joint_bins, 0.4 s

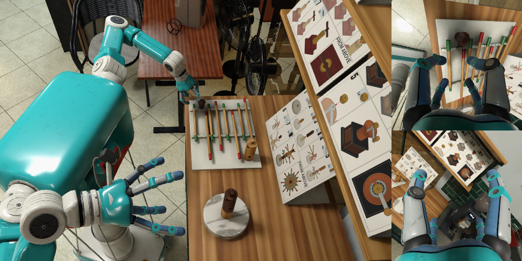R joints 80 74 -12 119 -94 72 -49, 421 -203 1490, 78 58 -24, 58 -81 -8, 126, tips 0 -73 123, 72 0 123, 0 72 123, -72 0 123. L joints -52 70 33 134 62 -64 -92, 238 526 964, 35 9 -93, 36 91 22, 53, tips 0 33 123, 34 0 123, 0 -33 123, -33 0 123. Torso joints 526. Base. Camera 543 -461 2054, -17 59 -79, 95 31 2

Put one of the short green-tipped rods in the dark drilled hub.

128 128 128 128 128 128 128 255 128 128 128 128 128 128 128 128 128 128 128 128 127 120 129 129 120 123 121 108 128 128 128 128 128 128 128 128 128 128 128 128 128 128 128 128
